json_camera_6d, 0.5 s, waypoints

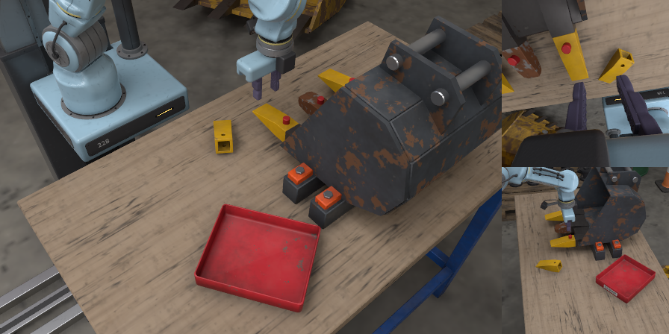R 44 -166 968, -1 66 75, -78 47 -42, 34. Camera 803, 0 -66 -75
{"arm": {"position": [0.044, -0.166, 0.968], "rotation": [0.627, 0.587, -0.512, -0.779, 0.467, -0.418], "gripper": 0.034}}

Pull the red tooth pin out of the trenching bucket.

{"arm": {"position": [0.167, -0.193, 1.071], "rotation": [0.627, 0.587, -0.512, -0.779, 0.468, -0.418], "gripper": 0.031}}
